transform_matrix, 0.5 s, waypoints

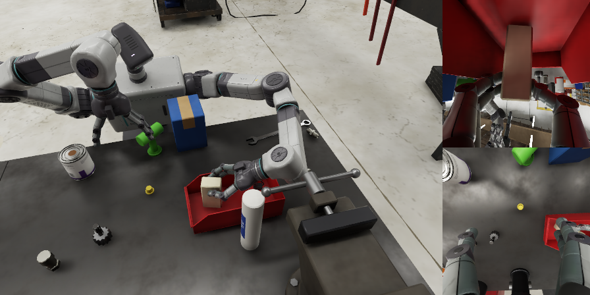R 552 -33 1150, 0 0 -100, 0 100 0, 126, tips 0 -75 146, 12 74 147, -12 74 147. L 664 192 997, -26 -81 -53, 95 -30 0, 34, tips 0 26 144, 12 -25 146, -12 -25 146. Camera 1171 127 1674, -69 13 -71, 22 97 -3
right matrix: -1.000 0.000 -0.002 0.552 0.000 1.000 -0.002 -0.033 0.002 -0.002 -1.000 1.150; gripper: 0.126; thumb: 0.000 -0.075 0.146; index: 0.012 0.074 0.147; middle: -0.012 0.074 0.147
left matrix: 0.157 0.954 -0.256 0.664 0.507 -0.300 -0.808 0.192 -0.847 -0.003 -0.531 0.997; gripper: 0.034; thumb: 0.000 0.026 0.144; index: 0.012 -0.025 0.146; middle: -0.012 -0.025 0.146

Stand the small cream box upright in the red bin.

right matrix: -1.000 0.000 -0.001 0.551 0.000 1.000 -0.001 -0.033 0.001 -0.001 -1.000 1.151
left matrix: 0.157 0.954 -0.255 0.662 0.509 -0.300 -0.807 0.192 -0.846 -0.003 -0.532 0.994; gripper: 0.035; thumb: 0.000 0.027 0.144; index: 0.012 -0.026 0.146; middle: -0.012 -0.027 0.146
